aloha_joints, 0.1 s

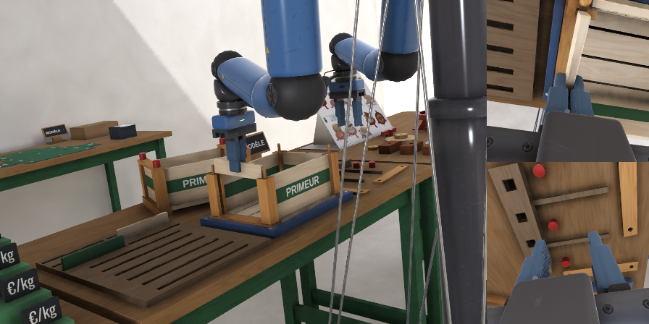R joints 33 8 97 0 -106 55, 418 -439 149, 0 0 -100, -100 -2 0, 46. L joints -25 -4 110 -2 -102 25, 388 77 137, 6 0 -100, 1 -100 0, 7. Torso joints 825. Base. Camera -489 939 383, 69 -70 -19, -72 -68 -13
[-0.439, -0.076, 1.915, -0.028, -1.784, 0.444, 0.07, 0.584, 0.146, 1.697, 0.002, -1.844, 0.965, 0.49, 0.825, 0.000, 0.000, 0.000]

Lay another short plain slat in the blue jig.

[-0.431, -0.061, 1.889, -0.016, -1.797, 0.438, 0.00, 0.584, 0.147, 1.696, 0.002, -1.844, 0.966, 0.49, 0.825, 0.000, 0.000, 0.000]
